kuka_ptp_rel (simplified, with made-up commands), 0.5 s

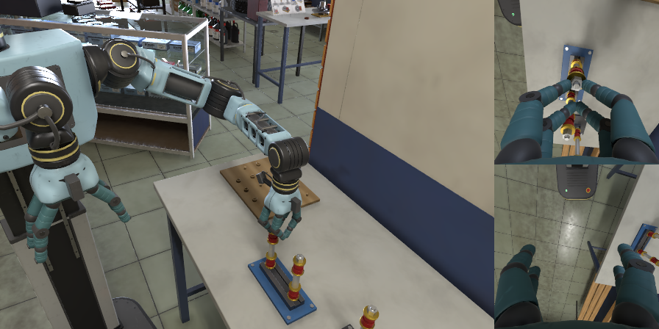R joints 100 19 -83 99 101 -99 -9, 412 -8 392, 0 0 -100, 0 100 0, 112, tips 19 -66 131, 19 66 131, -19 66 131, -19 -66 131. L joints 38 59 -39 88 65 -91 -78, 487 400 181, 1 0 -100, 8 100 0, 11, tips 19 14 130, 19 -14 130, -19 -6 130, -19 4 130. Torso joints 887. Base. Camera 883 -94 802, -60 57 -57, 67 74 3

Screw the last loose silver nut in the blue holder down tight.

L: PTP_REL {A1 0.32, A2 0.22, A3 -0.66, A4 0.32, A5 0.47, A6 0.19, A7 -7.16}
L: GRIP(0.0)
L: SET_index({index_x 1.0, index_y -0.1, index_z 0.0})
